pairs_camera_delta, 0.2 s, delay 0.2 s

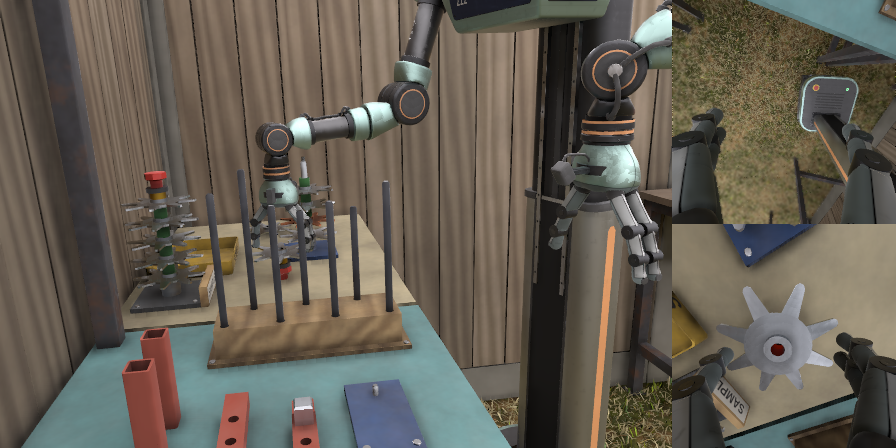R -122 43 1188, 5 97 26, 95 3 -31, 113, tips 0 -66 146, 12 65 146, -12 64 147. L 349 39 699, 5 96 26, -36 -22 91, 126, tips 0 75 145, 12 -74 147, -12 -74 147. Base. Camera 422, -5 -97 -25

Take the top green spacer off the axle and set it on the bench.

R: position x=+0 y=-9 z=-3 rotation rx=+0.0 ry=+0.0 rz=-0.1 grip=+1 thumb thumb_x=+0 thumb_y=+0 thumb_z=+0 index index_x=+0 index_y=+0 index_z=+0 middle middle_x=+0 middle_y=+0 middle_z=+1 | L: position x=+0 y=+0 z=+0 | base forward=+0 left=+0 turn_left=+0.0
